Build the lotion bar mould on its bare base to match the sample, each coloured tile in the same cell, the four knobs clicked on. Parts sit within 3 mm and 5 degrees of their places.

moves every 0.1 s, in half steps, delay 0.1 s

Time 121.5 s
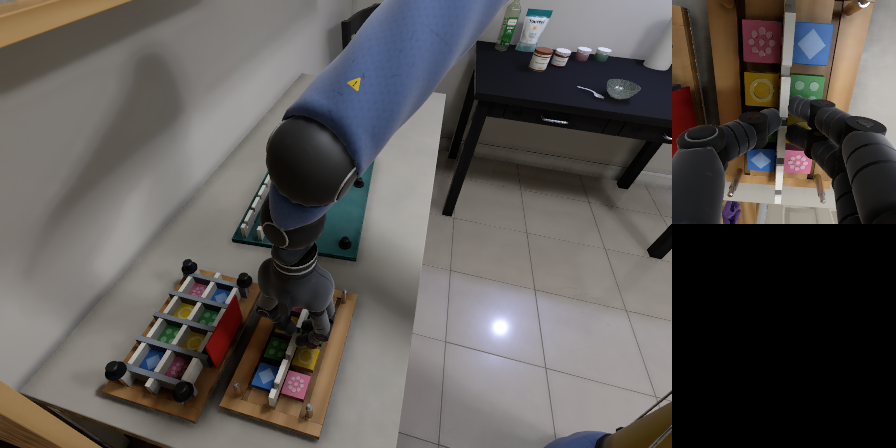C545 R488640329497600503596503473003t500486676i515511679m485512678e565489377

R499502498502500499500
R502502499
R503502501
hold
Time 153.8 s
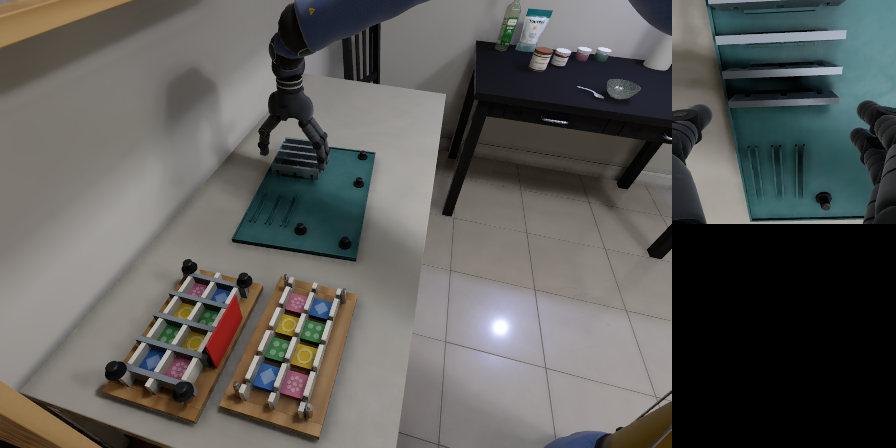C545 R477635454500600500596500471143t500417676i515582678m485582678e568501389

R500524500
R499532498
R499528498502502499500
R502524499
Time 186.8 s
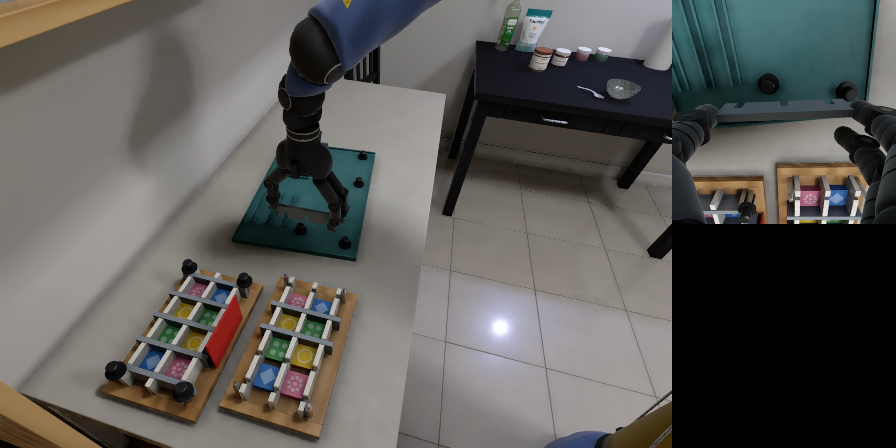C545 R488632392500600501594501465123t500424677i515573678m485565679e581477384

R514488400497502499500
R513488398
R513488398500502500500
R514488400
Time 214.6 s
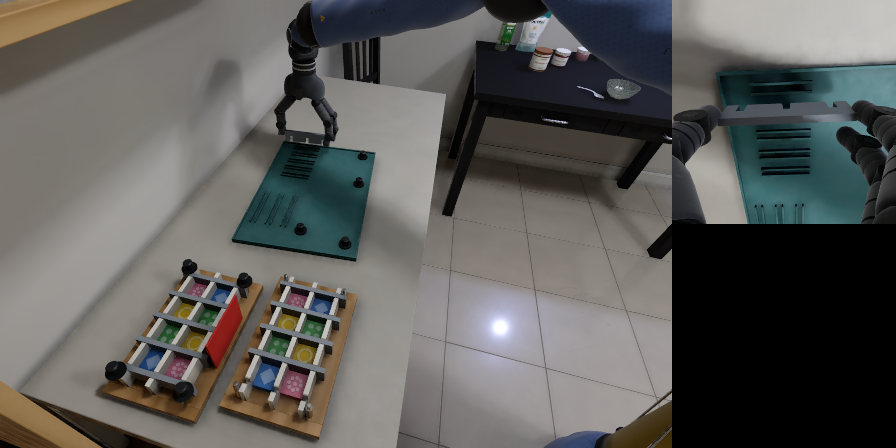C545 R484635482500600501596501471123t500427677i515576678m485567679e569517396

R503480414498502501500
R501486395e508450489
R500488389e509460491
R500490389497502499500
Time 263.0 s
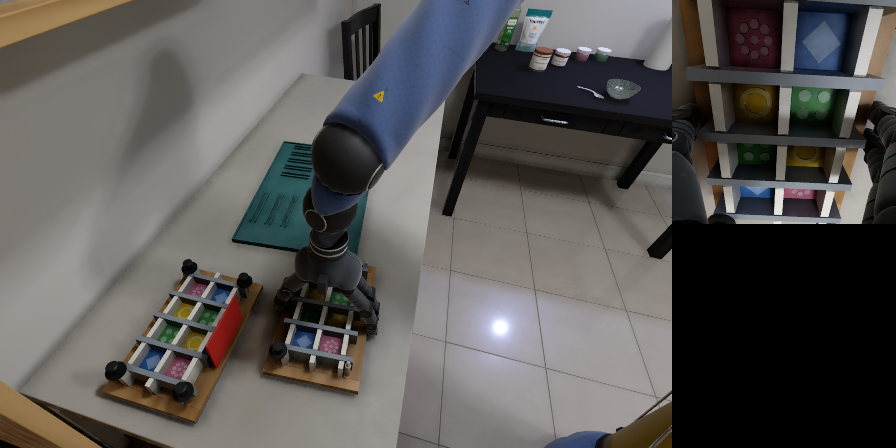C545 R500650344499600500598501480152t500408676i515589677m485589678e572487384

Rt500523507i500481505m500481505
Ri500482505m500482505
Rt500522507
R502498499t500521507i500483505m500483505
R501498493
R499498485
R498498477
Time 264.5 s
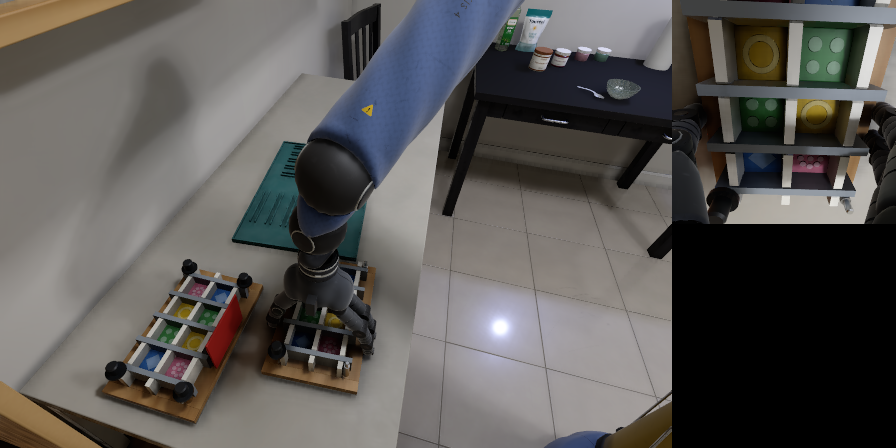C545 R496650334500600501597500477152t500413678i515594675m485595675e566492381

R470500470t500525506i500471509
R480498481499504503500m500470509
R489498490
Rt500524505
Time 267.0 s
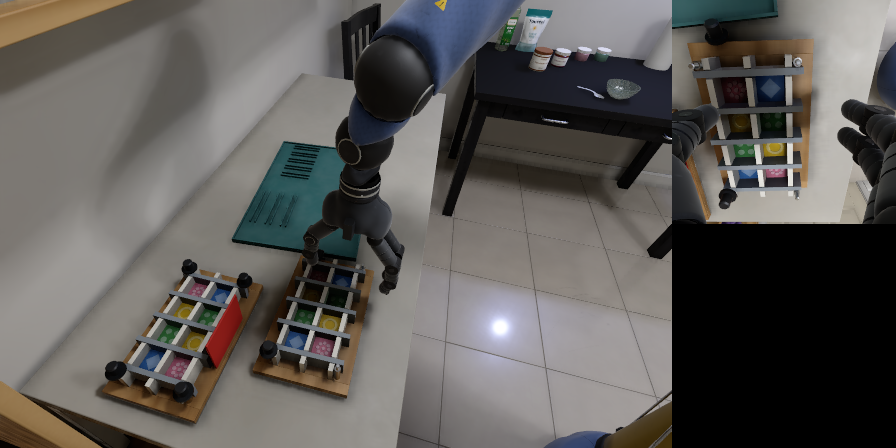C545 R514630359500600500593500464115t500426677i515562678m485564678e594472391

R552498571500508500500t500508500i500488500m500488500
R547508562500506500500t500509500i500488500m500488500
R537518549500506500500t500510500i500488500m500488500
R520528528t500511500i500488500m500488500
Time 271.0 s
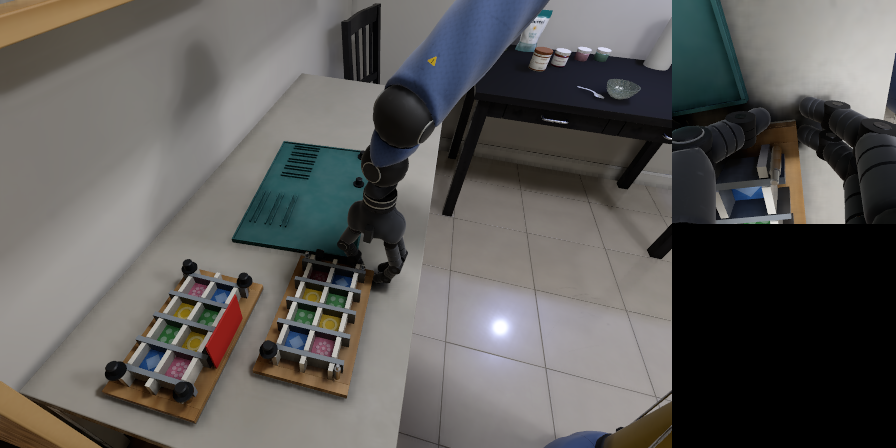C545 R522650372501600501591500457027t500475676i515524678m485525678e592481397

R488498479
R485498474t500498500
R483498468t500497500
R479498466m500498499
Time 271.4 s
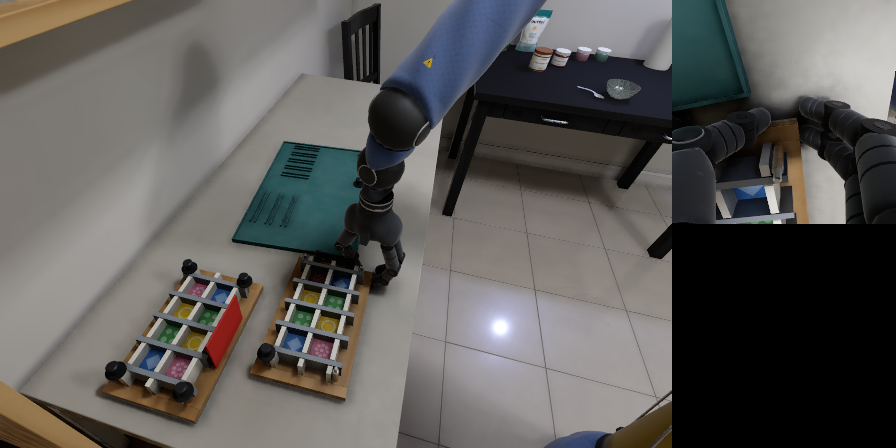C545 R521650371501600501590499457028t500475676i515524678m485526678e591482396

R478498464
R477498462t500498501m500497500
R476498460t500498501m500497500
R476498458
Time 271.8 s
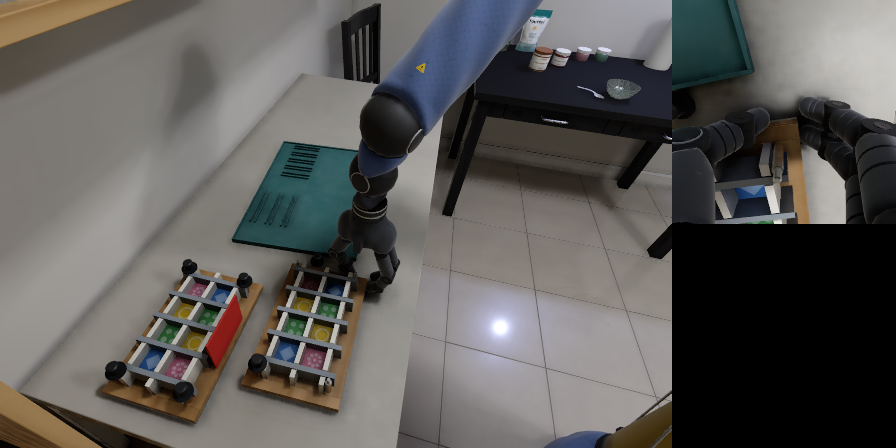C545 R517650365501600501590500456029t500474676i515524678m485526678e587484395

R477498462
R478498464m500497499
R484498472t500499501m500496499
Re491518504
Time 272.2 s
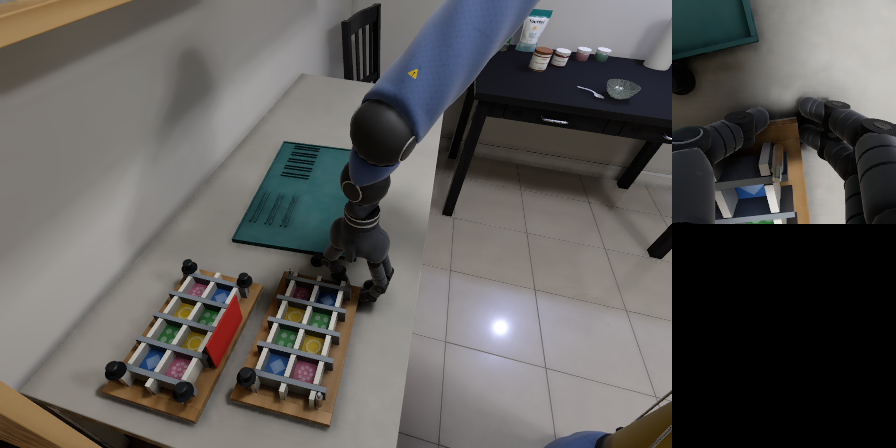C545 R514650360501600501590500457029t500473677i515524678m485526678e584486394

hold
hold
R502494499t500501500m500497499
R509486509t500505498i500497499m500495499
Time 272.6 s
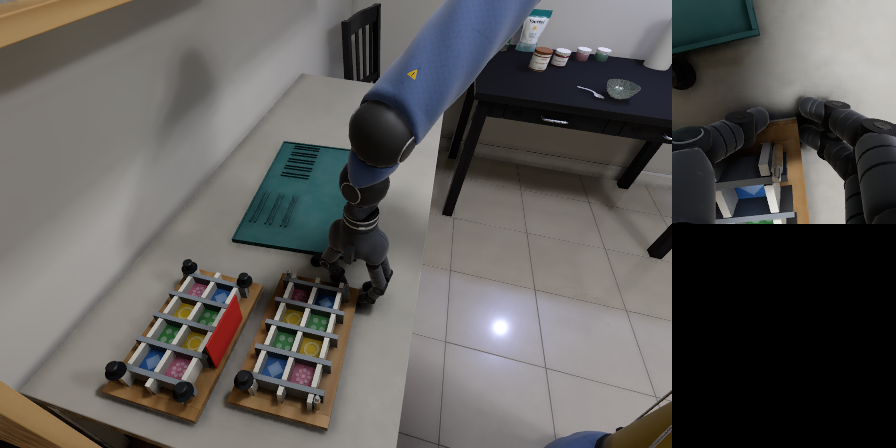C545 R514650360500600501590500457029t500473677i515524678m485525678e585486395

R510466511t500510497i500493498m500493498
R505450511t500510497i500493498m500493498
R493452517499500498500t500508498i500494499m500494499
R478468524498504496500t500495502i500504501m500503501
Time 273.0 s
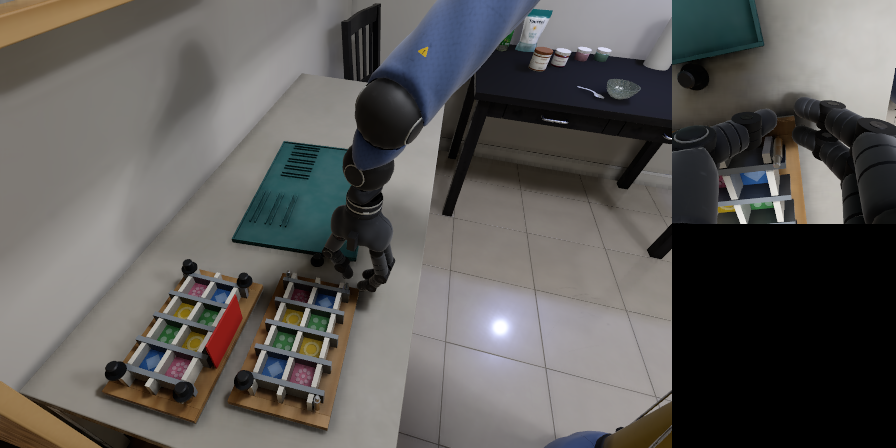C545 R514643362500600500591500458013t500483674i515518676m485519676e589482395

R480484518i500505502
R494496505t500493502
Rm500502501
hold
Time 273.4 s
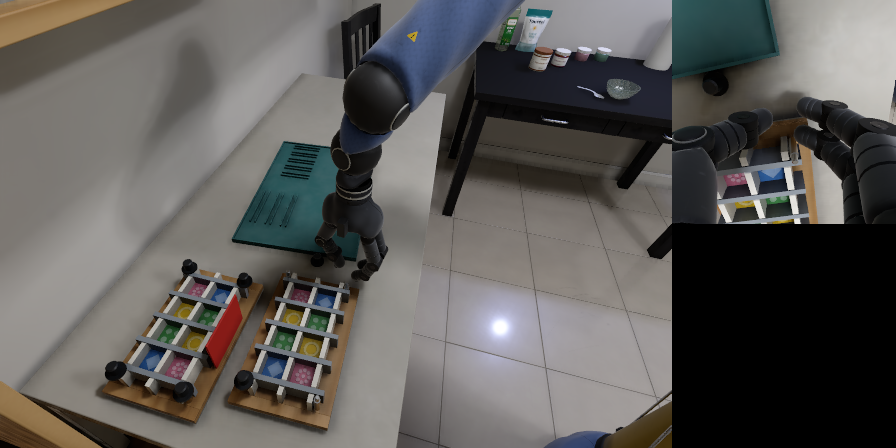C545 R511640366502600500590498456022t500477676i515522678m485522677e590481394

R497496504
R479498517499504498500
R458498529498506496500
R443498538497508495500
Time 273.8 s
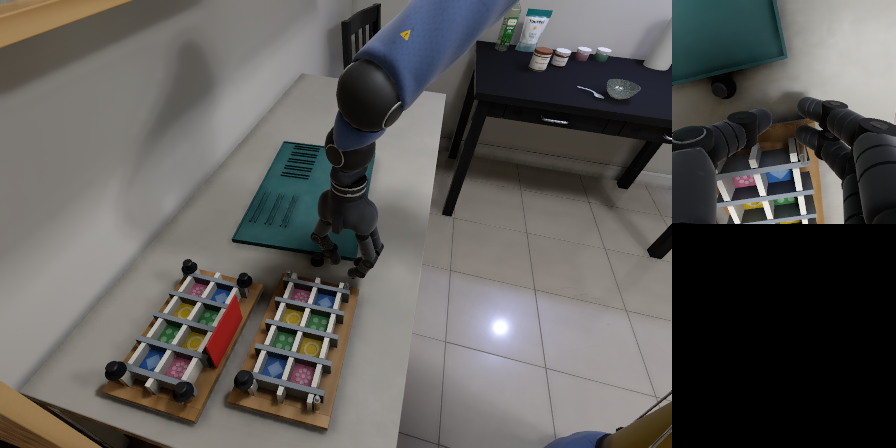C545 R508640368503600499589497454023t500476676i515522678m485522678e589481394

R440498542496508495500
R447502537496508497500
R460508528499506498500
R480520514
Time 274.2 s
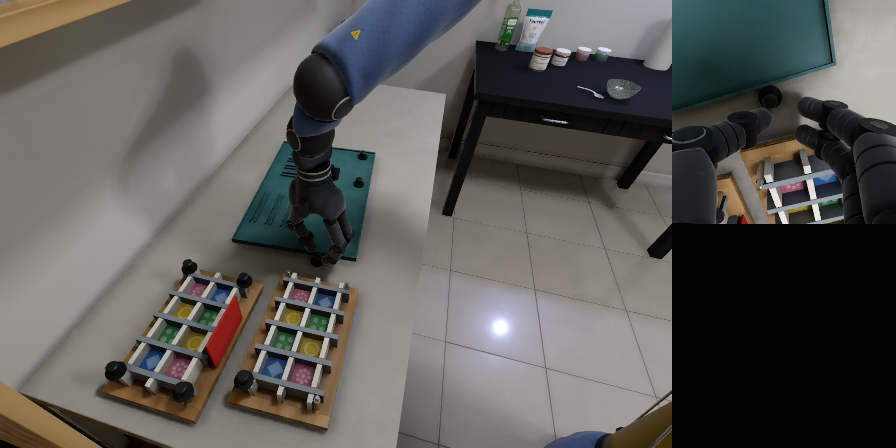C545 R495642377507600496586492449023t500476676i515522678m485522678e580488392

R495530504
R503532501
R503524501
R502512499
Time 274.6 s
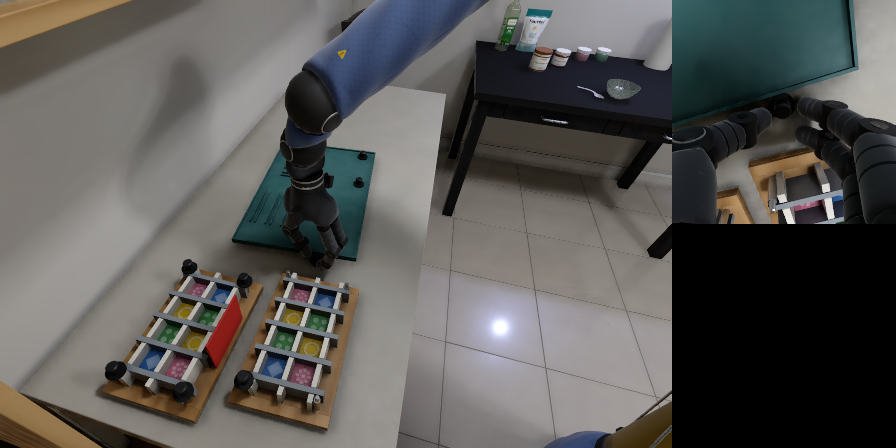C545 R494648378507600496586492449023t500476676i515522678m485522678e577491392

hold
hold
Rt500505500i500495500m500495500
hold
Ri500495500m500495500
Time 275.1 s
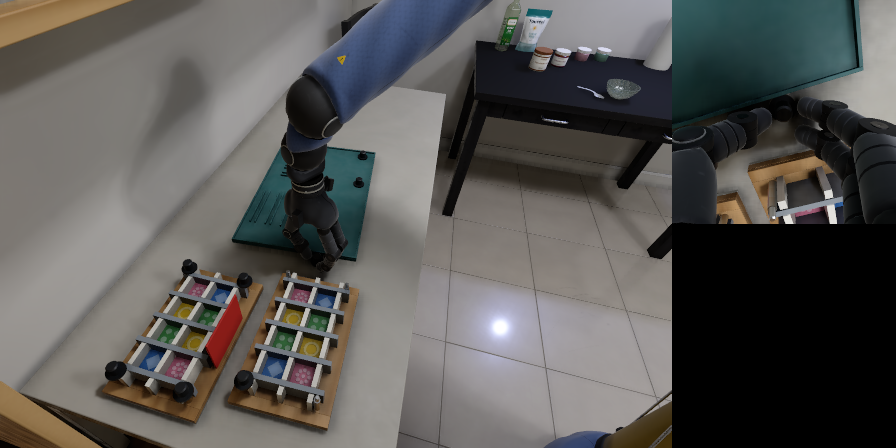C545 R494649378506600496586493449022t500477676i515521678m485521678e577492392

Rt500505500i500495500m500495500
Rt500501500i500498500m500498500
Rt500504499i500497499m500497499
Rt500506497i500494497m500496498
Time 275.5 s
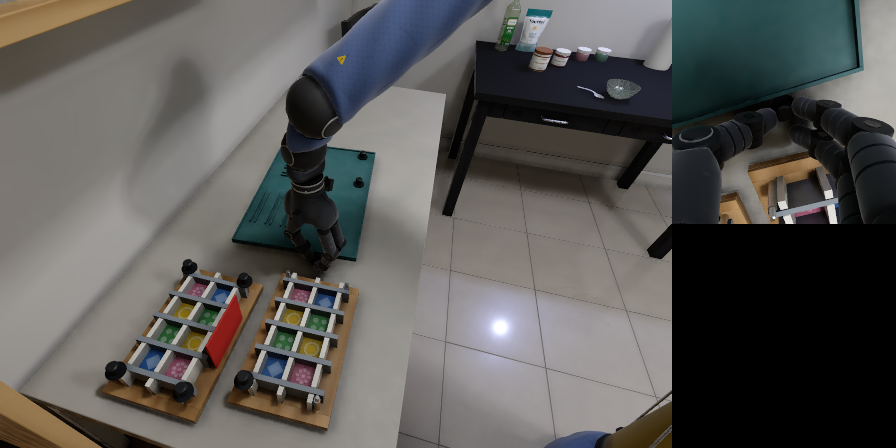C545 R494649378506600496586493449012t500482677i515517679m485516678e577492392

Rt500507497
Rt500507498i500493498m500496499
hold
hold
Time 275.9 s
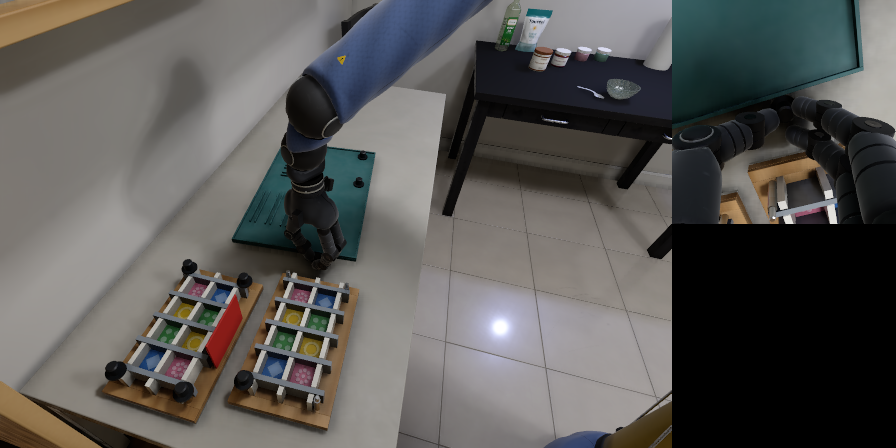C545 R494649378506600496586493449008t500484676i515517678m485512676e577492392

Ri500491497m500498500
Ri500490497
hold
hold
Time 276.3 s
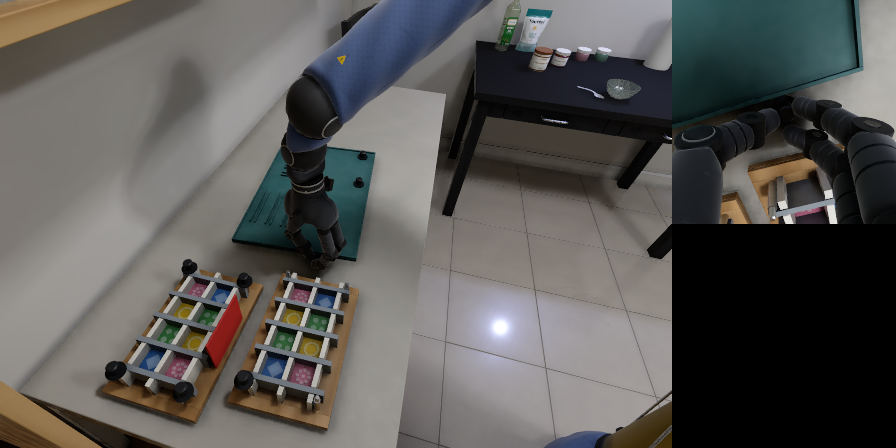C545 R494649378506600496586493449006t500485676i515517679m485509676e577492392

R500498496
R500496491
R500496487i500492497
R500498487
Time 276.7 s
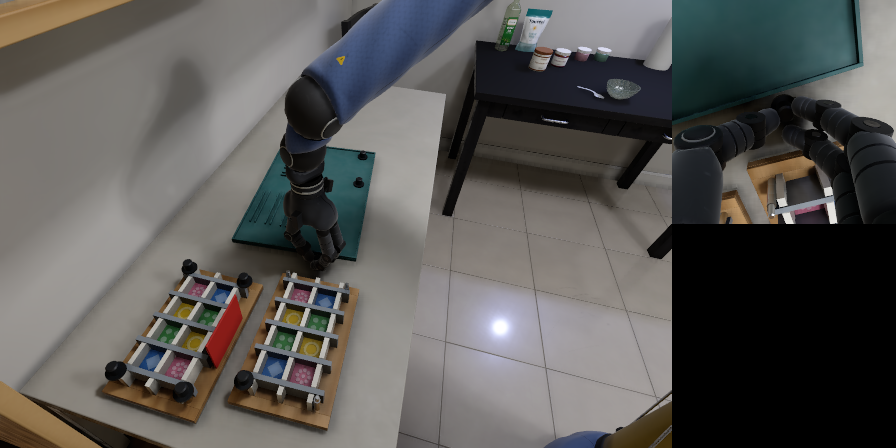C545 R493649377506600496586493449006t500484676i515517679m485509676e577493391

R500498491t500505498m500501500
Rt500504499i500494498
Rt500501500i500498500m500501500
Rt500499500i500501500
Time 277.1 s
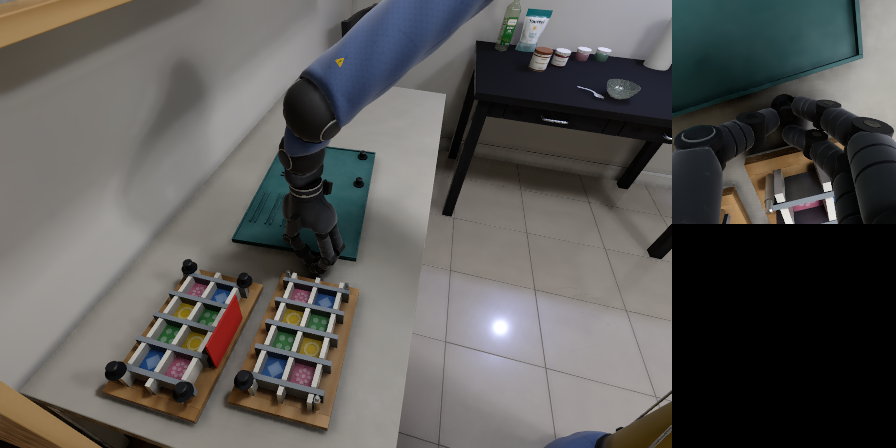C545 R493649375506600496586493449007t500484676i515517679m485510676e576493391

Rt500498500i500502500m500502500
Rt500497499i500503499m500503500
Rt500496500i500504500m500505500
Rt500493500i500506500m500510501
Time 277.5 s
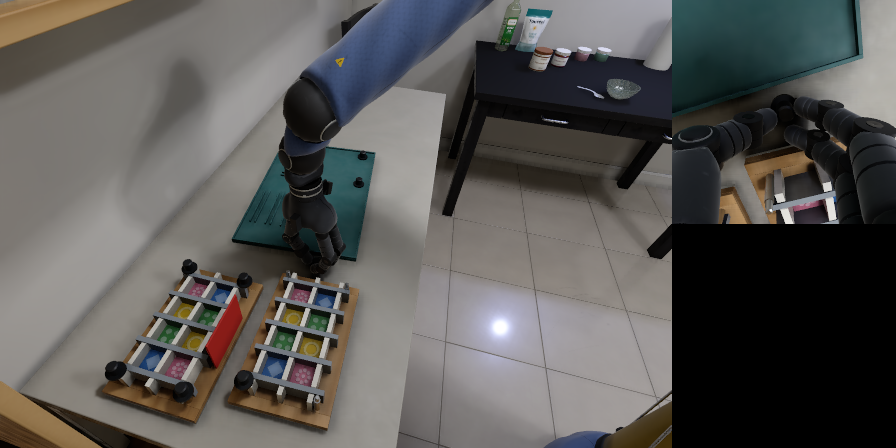C545 R493649375506600496586493449012t500481676i515519678m485512676e576493391

Rt500495500i500504500m500509501
Rt500497500m500507501
Rm500504501
Ri500499500
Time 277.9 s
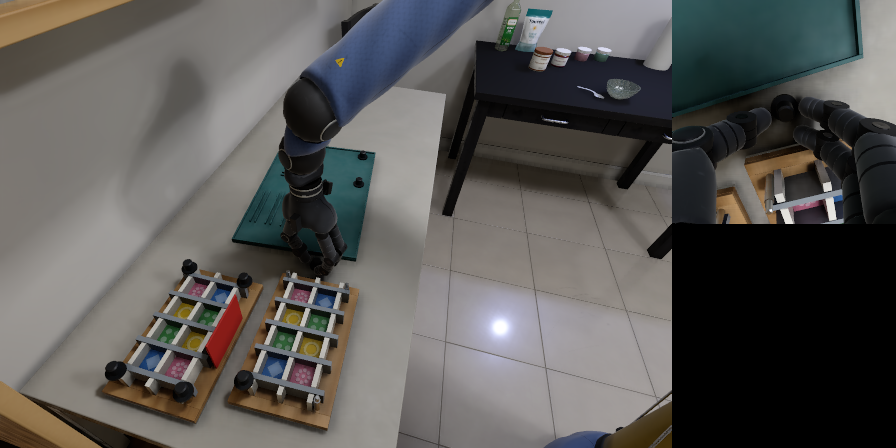C545 R493649375506600496586493449025t500476676i515524678m485522678e576493391

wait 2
R504498505499502498500
R504498509
R503498510
R503498507
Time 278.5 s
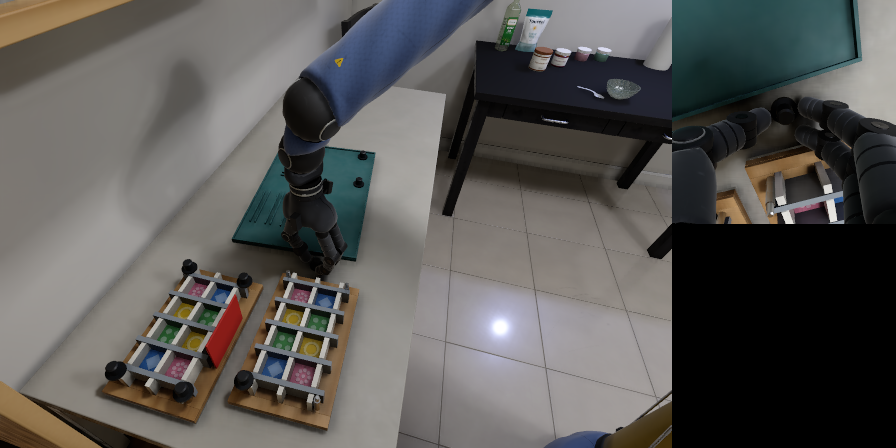C545 R493649376507600496585492448025t500476676i515523678m485523678e576493391

hold
hold
Rt500504500i500495500m500496500
Rt500505500i500494500m500495500
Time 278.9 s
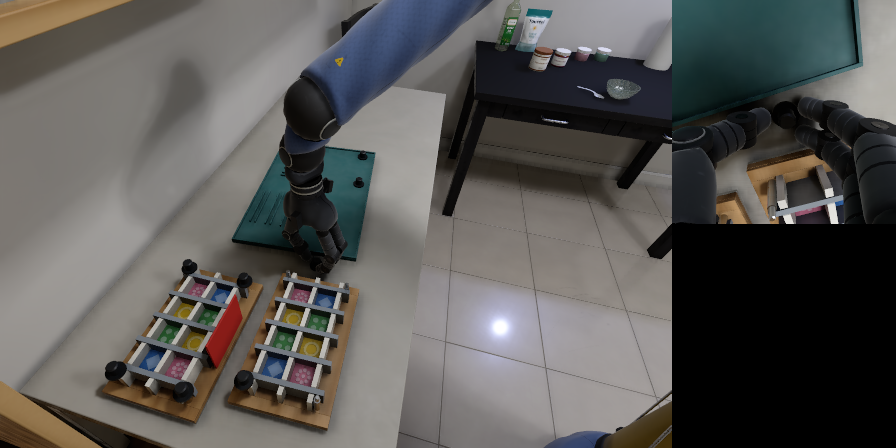C545 R494649377507600496585492448023t500476676i515522678m485522678e576493391

Ri500494500m500495500
Rt500505500i500494500m500495500
Rt500505500i500494500m500495500
Rt500505500i500494500m500495500
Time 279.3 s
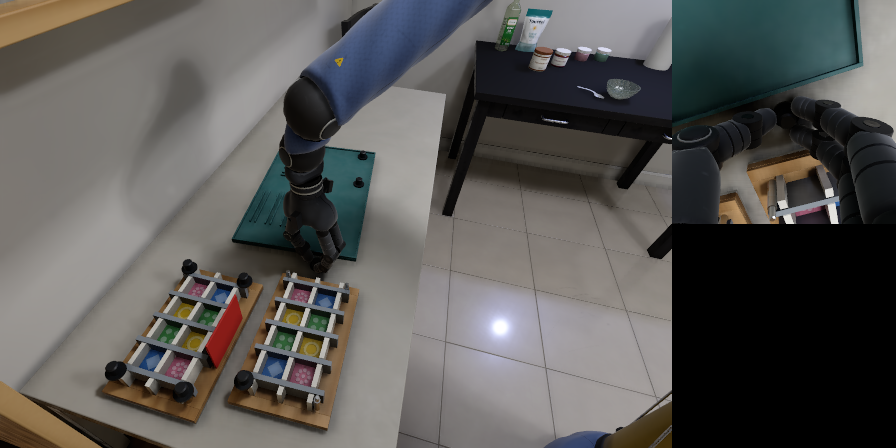C545 R493650377507600496585492448010t500483676i515514679m485516678e576493391

Rt500505500i500494500m500495500
Rt500499500i500493499m500499500
Rt500503498i500497498m500497498
Rt500506497i500496497m500495497
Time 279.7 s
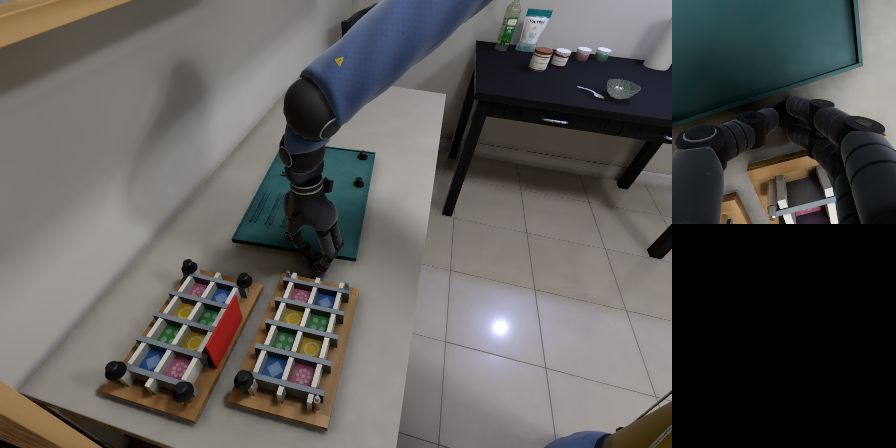C545 R494649377507600496585492448007t500483677i515510679m485514678e576493391

Rt500509497
Rt500506498i500497499m500497499
Ri500497499
Rm500496499
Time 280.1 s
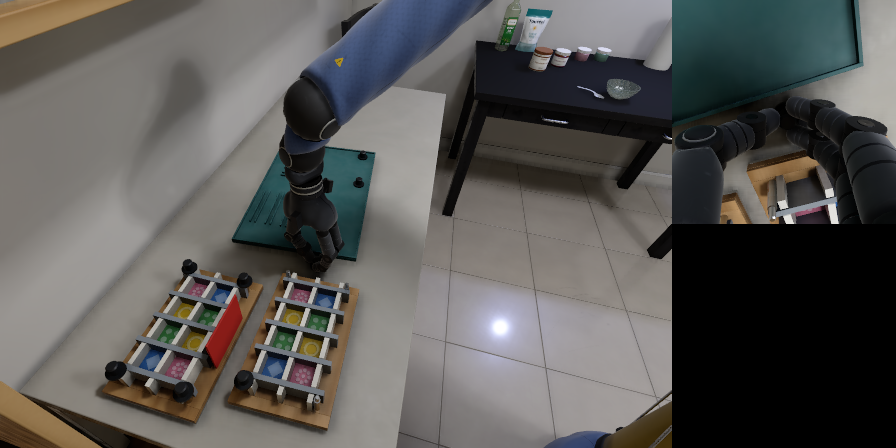C545 R493650377507600496585492448005t500485676i515511678m485514678e576493391

Ri500496498
hold
Rt500506498m500495498
R502492499
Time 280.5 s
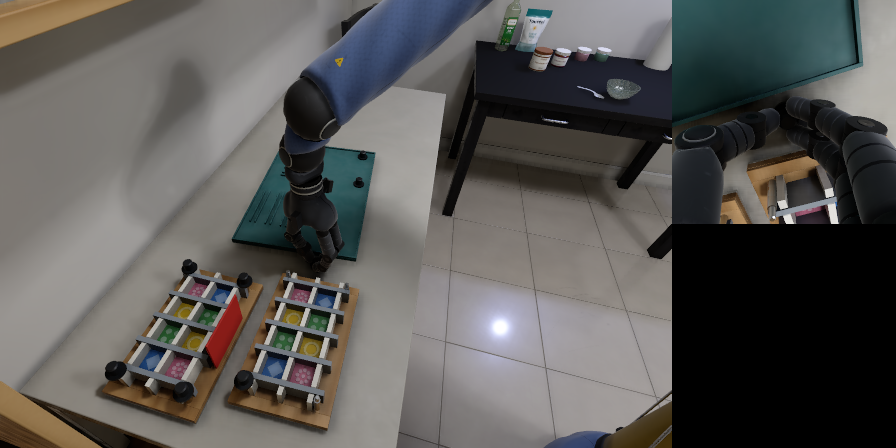C545 R493650377507600496585492448005t500485676i515511678m485514678e576493391

R499474498
R497456495500496500500i500495498
R489444481500490500500
R476442465500482500500m500495498
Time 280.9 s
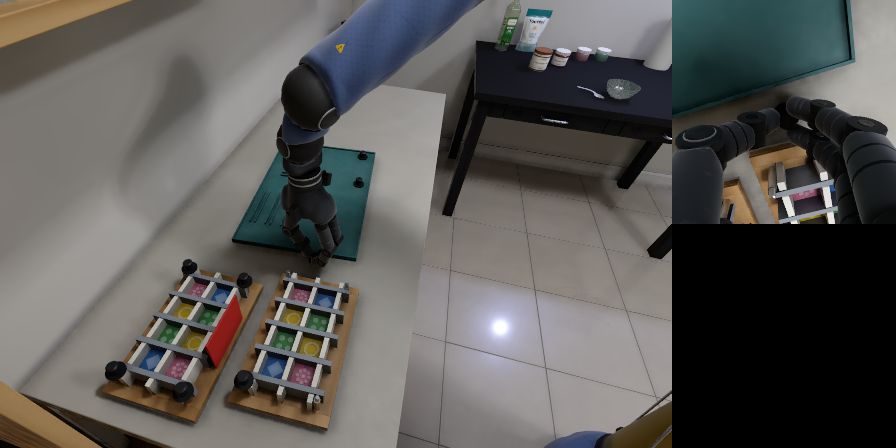C545 R492643376507600496586492450005t500485676i515511678m485514678e577490391

R461448452499474498500e469502473
R456456446499472498500t500507497m500494498e458510467
R462468449497474499500e459508464
R470476461497480499500e463508469
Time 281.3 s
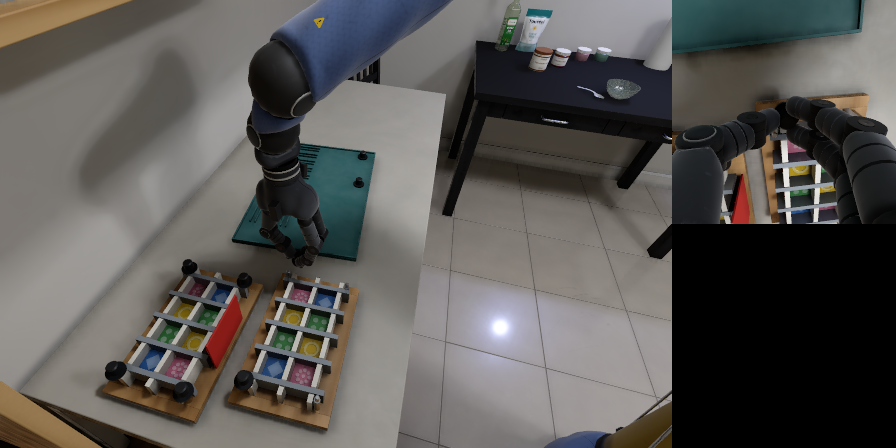C545 R484633366509600497594491468005t500485676i515511678m485514678e573487385

R484492476499488498500e471516481
R494506487500494500500
R500508496
hold
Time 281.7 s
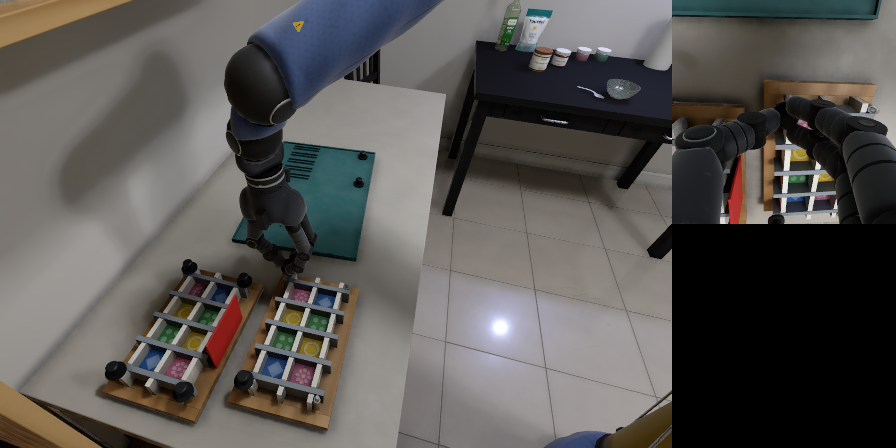C545 R480633361510599497596490476005t500485676i515511678m485514678e568488381

R503496501
hold
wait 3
R505496502
hold
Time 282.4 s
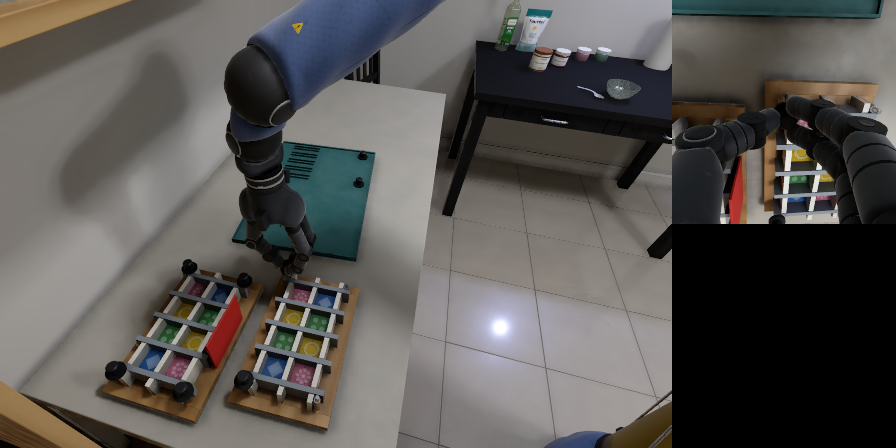C545 R480633361510599497596490476005t500485676i515511678m485514678e568488381

R503496501
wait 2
R503498501
R502502499
R502506499
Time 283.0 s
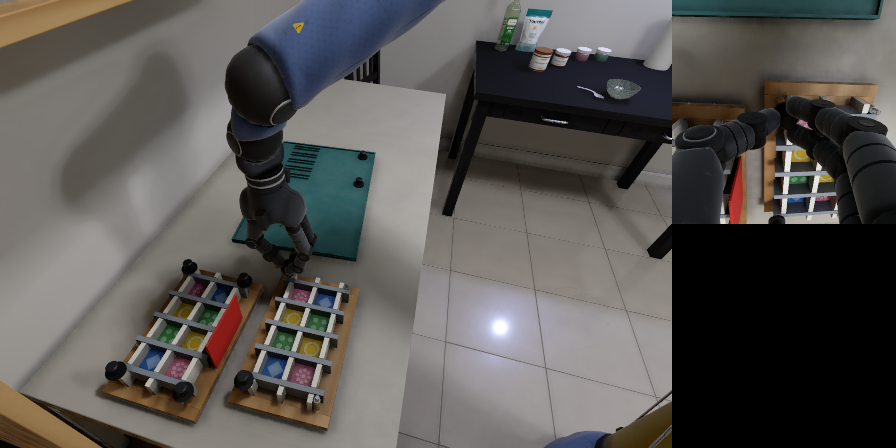C545 R480633361510599497596490476005t500485676i515511678m485514678e568489381

R502506499
R504506500
R504506500
R502508499
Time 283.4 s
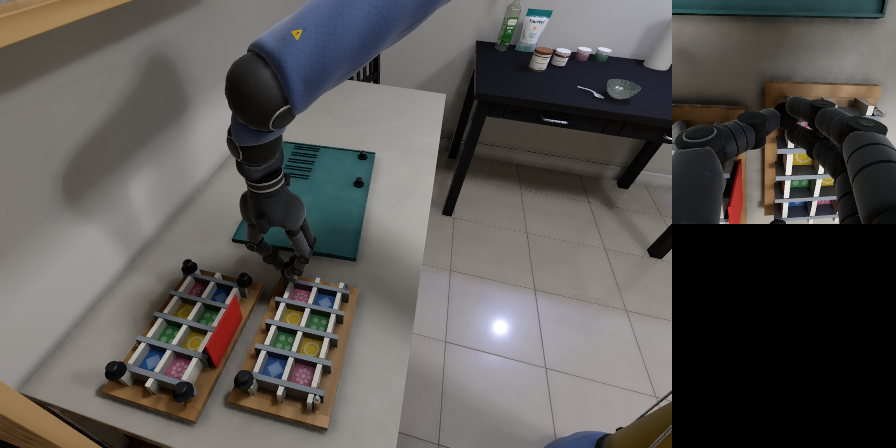C545 R480635361510599497596490476005t500485676i515511678m485514678e568490381

R502512499
R504510500
R504506500
R504510500
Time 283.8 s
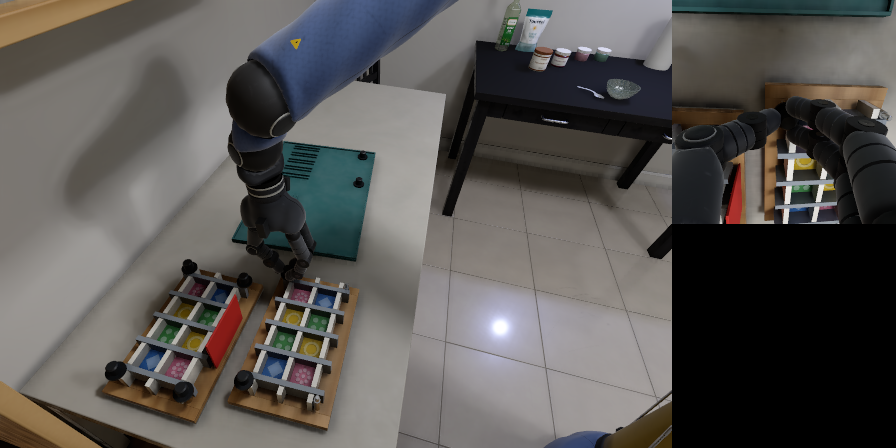C545 R480637361510599497596490476004t500486676i515511677m485514678e567491381

R504514500
R503518501
R503522501
R503498501
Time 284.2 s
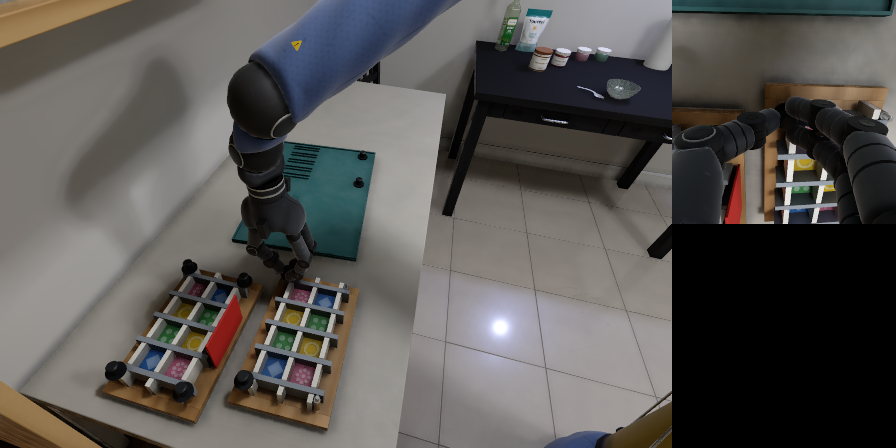C545 R480638361510599497596490475004t500485676i515511677m485513677e566492381

hold
hold
hold
hold
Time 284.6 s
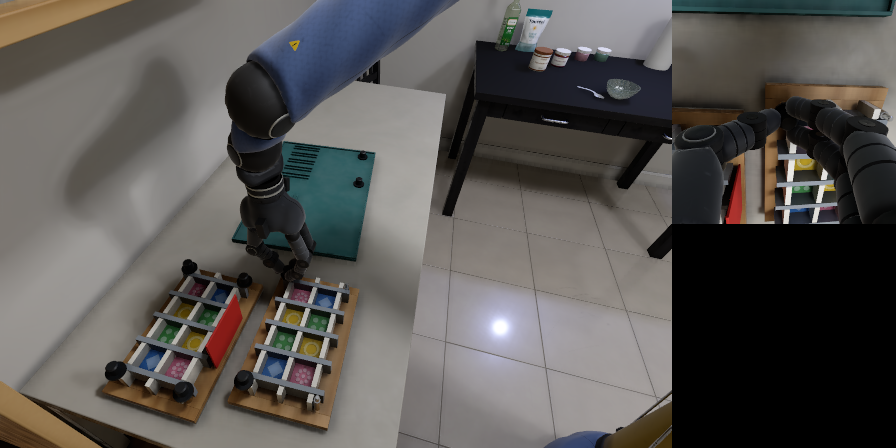C545 R480638361510599497596490476004t500486676i515511677m485514678e567491381

hold
R504496500
R504494500
R504492500
hold
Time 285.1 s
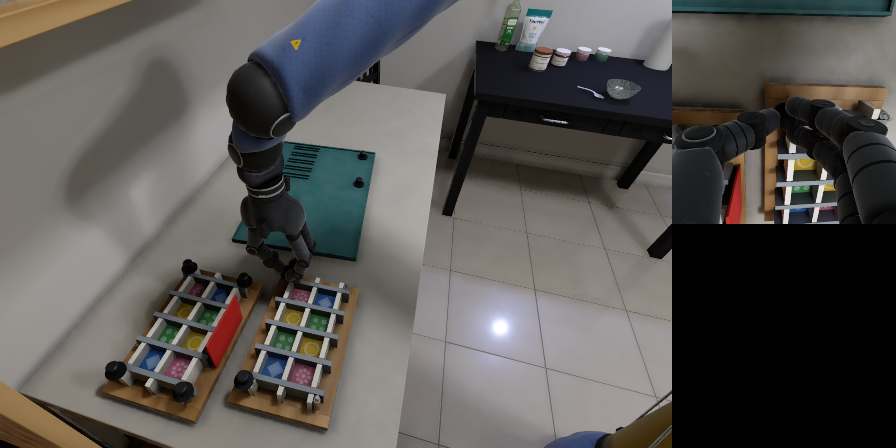C545 R480637361510599497596490476005t500485676i515511678m485513678e567491381

R504492500
hold
hold
R504496500
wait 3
Rt500506498m500496499
R503494501t500503499i500498499m500498499
R503492501t500499500i500501500m500501500
Rt500498500i500502500m500502500
Rt500497500i500503500m500503500
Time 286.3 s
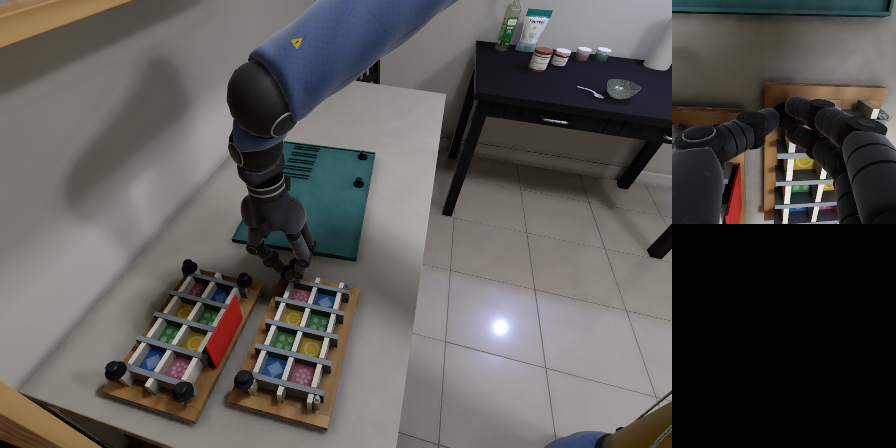C545 R480637361510599497596490476006t500484677i515511678m485514678e567491381

Rt500496500i500504500m500504500
Rt500493500i500510500m500508500
Rt500495500m500506500
hold
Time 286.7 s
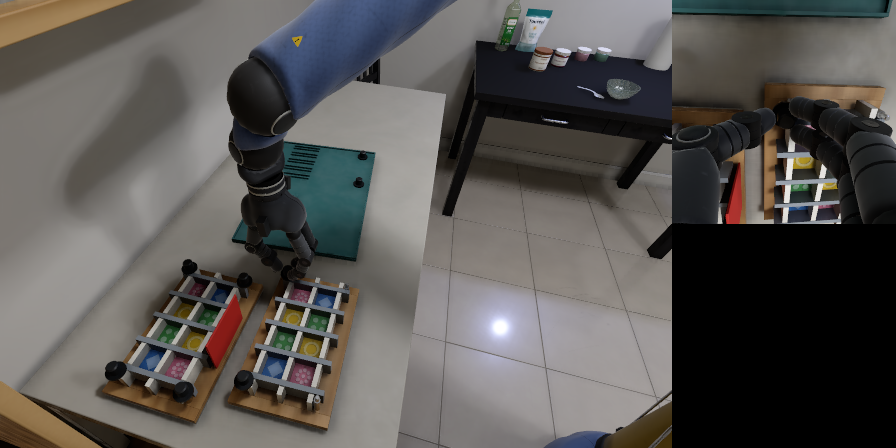C545 R480637361510599497596490476016t500479677i515516678m485519678e567490381

hold
hold
hold
R504474505
R508454512t500499500i500502501m500501500
